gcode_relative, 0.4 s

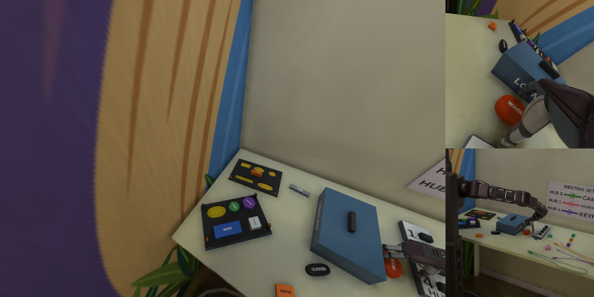R 399 -477 820, 0 0 -100, 32 95 0, 77, tips 12 -6 104, 20 84 105, 5 84 105, -8 34 55, -18 32 50. Base. Camera 132 20 1395, 73 21 -65, 28 -96 0

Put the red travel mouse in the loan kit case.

G91 G1 X0.6 Y0.2 Z-9.8 A0.0 B0.0 C0.0 S76.6
